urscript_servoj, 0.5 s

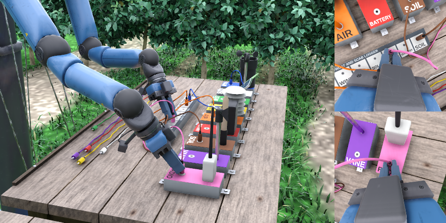R joints 24 40 41 30 -60 -59, 714 -395 61, 53 24 -81, 41 -91 0, 12. L joints -23 13 85 7 -63 -12, 587 -24 61, 49 -32 -81, -55 -83 0, 12. Torso joints 737. Base. Camera 971 -1377 582, -27 90 -34, 96 29 1
servoj([0.4236, 0.6997, 0.7129, 0.5316, -1.0442, -1.0346]) # right
rq_move(223) # right
servoj([-0.3988, 0.2234, 1.4817, 0.1184, -1.0999, -0.2087]) # left
rq_move(222) # left
set_torso([0.737])
set_base([0.000, 0.000, 0.0000])

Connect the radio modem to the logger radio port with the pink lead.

servoj([0.4192, 0.7831, 0.5128, 0.5402, -0.9790, -1.0706]) # right
rq_move(255) # right
servoj([-0.3980, 0.2530, 1.4049, 0.1184, -1.1063, -0.2082]) # left
rq_move(255) # left
set_torso([0.735])
set_base([0.000, 0.000, 0.0002])
